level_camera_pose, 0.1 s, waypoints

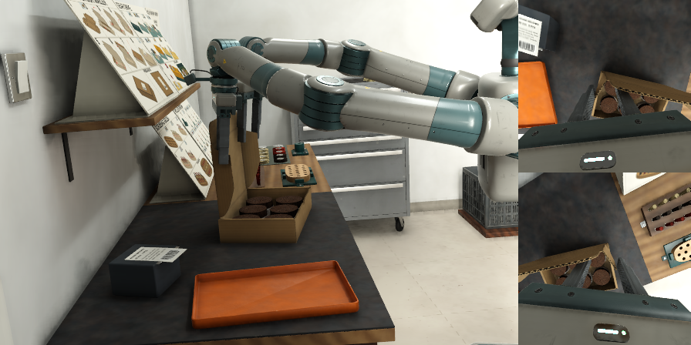R -55 289 1724, -12 99 3, 55 4 83, 60. L -117 289 1449, -12 99 3, -16 -5 99, 47. Base. Camera 519, -2 23 97, 100 8 0
R486572681488599503555504583060 L471572612488599503484495599047 B500500500

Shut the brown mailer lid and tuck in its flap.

R485559682487599502548504588061 L469562609488599504492495600060
